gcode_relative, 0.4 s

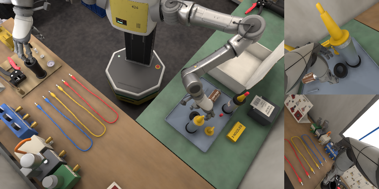R 542 -280 358, 0 0 -100, 100 0 0, 104, tips 9 -10 133, 25 112 135, 7 113 135, -11 113 131. L 498 522 75, 0 0 -100, -24 -97 0, 74, tips 11 -6 134, 26 -96 136, 7 -96 135, -11 -44 71. Base. Camera 914 295 1057, -40 -9 -91, -29 96 3

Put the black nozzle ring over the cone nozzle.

T2 G91 G1 X2.0 Y-2.9 Z-22.3 A0.0 B0.0 C0.0 S69.6
T2 M100 (thumb) -0.1 -2.1 0.0
T2 M100 (index) 0.0 3.7 0.0
T2 M100 (middle) 0.0 4.7 0.0
